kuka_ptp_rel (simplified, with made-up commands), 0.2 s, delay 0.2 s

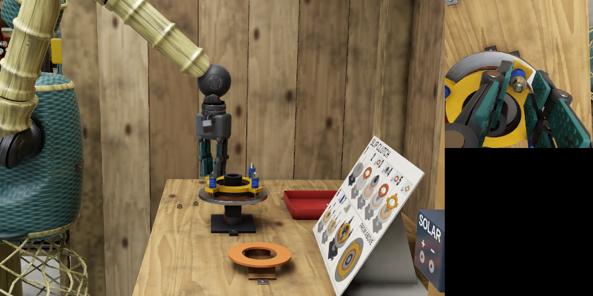R joints 159 10 6 112 -15 -49 122, 661 -236 172, -1 0 -100, -94 35 1, 26. Torso joints 498. Base. Camera 881 -1688 512, -13 97 -19, 99 14 1

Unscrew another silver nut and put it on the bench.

GRIP(0.0)
